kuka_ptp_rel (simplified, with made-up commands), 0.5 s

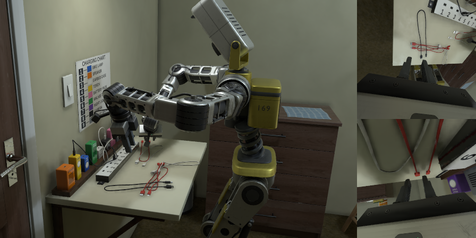R joints 89 18 -129 91 63 -93 -26, 466 -239 37, 24 -71 -67, 95 32 0, 31. L joints 109 77 -106 106 115 -87 28, 374 316 213, -10 -34 -93, 1 -94 35, 27. Torso joints 423. Base. Camera -22 1434 672, 19 -94 -29, -98 -21 3

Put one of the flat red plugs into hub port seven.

R: PTP_REL {A1 -2.64, A2 1.03, A3 0.91, A4 -4.34, A5 -1.22, A6 0.81, A7 -1.57}
R: GRIP(24.8)
L: PTP_REL {A1 -0.41, A2 0.07, A3 -0.26, A4 0.14, A5 -0.29, A6 0.59, A7 -0.17}
SET_torso({t1 4.1})
